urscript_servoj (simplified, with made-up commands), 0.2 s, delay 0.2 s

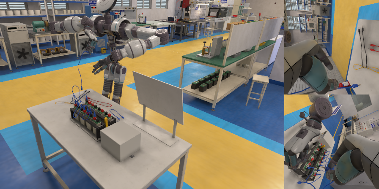R joints 97 8 -79 109 60 -70 12, 520 299 511, 45 -3 -89, 11 99 2, 0, tips 22 42 153, 25 69 155, 9 56 79. L joints 63 92 -76 123 142 -32 -139, 506 336 330, 73 -27 -62, 34 94 -1, 17, tips 21 -32 153, 23 -84 155, 9 -54 93. Torso joints 569. Base. Camera 1539 1654 920, -71 -55 -44, -62 78 3
right: servoj([1.6989, 0.1385, -1.3728, 1.9057, 1.0533, -1.2270, 0.2090])
right: rq_move(255)
right: set_thumb([0.022, 0.042, 0.153])
right: set_index([0.025, 0.069, 0.155])
right: set_middle([0.009, 0.056, 0.079])
left: servoj([1.0955, 1.6144, -1.3203, 2.1398, 2.4743, -0.5610, -2.4223])
left: rq_move(219)
left: set_thumb([0.021, -0.032, 0.153])
left: set_index([0.023, -0.084, 0.155])
left: set_middle([0.009, -0.054, 0.093])
set_torso([0.569])
set_base([0.000, 0.000, 0.0000])

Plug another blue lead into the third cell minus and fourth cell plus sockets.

right: servoj([1.7339, 0.1001, -1.3600, 1.8502, 1.0273, -1.2511, 0.2304])
right: set_thumb([0.024, 0.054, 0.149])
right: set_index([0.027, 0.057, 0.151])
left: servoj([1.0945, 1.5801, -1.3121, 2.1167, 2.4463, -0.5588, -2.3933])
set_base([0.000, 0.000, 0.0001])
